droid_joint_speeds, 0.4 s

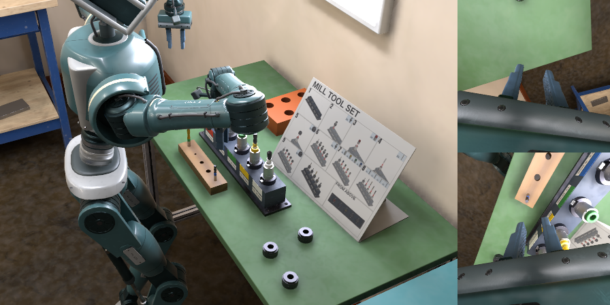R joints 108 34 -109 131 -85 74 -54, 309 -99 992, 1 0 -100, 54 84 0, 27. L joints 114 109 -103 128 -90 103 -88, 258 449 1027, -1 0 -100, -95 30 1, 34. Torso joints 431. Base. Camera 35 -1440 2014, 17 77 -61, 98 -21 0

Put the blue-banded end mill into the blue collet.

[-0.28, -0.09, -0.23, 0.09, -0.49, -0.16, 0.28, 0.76, 0.00, 0.00, 0.00, 0.00, 0.00, 0.00, 0.00, 0.69, 0.000, 0.000, 0.000, 0.000]
